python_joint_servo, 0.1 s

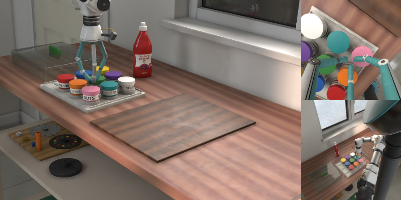R joints 39 126 -89 84 -51 55 -13, 104 -762 1024, 0 0 -100, -75 66 0, 16, tips 0 -16 199, 12 6 198, -12 7 198. Torso joints 460. Base. Camera -1518 -1102 1603, 93 7 -37, 9 -100 2
arm.servo_j([0.687, 2.204, -1.558, 1.472, -0.893, 0.959, -0.220])
arm.gripper.move(0.016)
arm.move_thumb(0.000, -0.016, 0.199)
arm.move_index(0.012, 0.006, 0.198)
arm.move_middle(-0.012, 0.007, 0.198)
torso.move(0.460)
base.move(0.000, 0.000, 0.000)

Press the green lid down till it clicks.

arm.servo_j([0.596, 2.126, -1.409, 1.432, -0.914, 0.994, -0.121])
arm.gripper.move(0.024)
arm.move_thumb(0.000, -0.019, 0.200)
arm.move_index(0.016, 0.009, 0.200)
arm.move_middle(-0.016, 0.009, 0.200)
base.move(0.000, 0.001, 0.000)
